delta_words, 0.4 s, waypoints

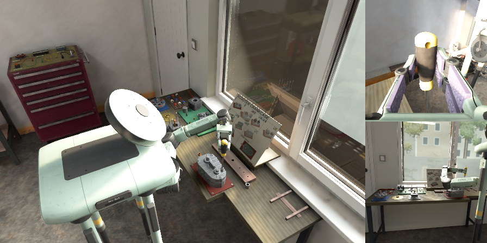R 173 895 964, -12 6 -99, -99 0 12, 32. Base. Camera 1209, -3 60 80, 100 4 0

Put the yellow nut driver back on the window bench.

R right 43 up 1 near 53 tipaway 30 ccw 4 tipright 2 close 31
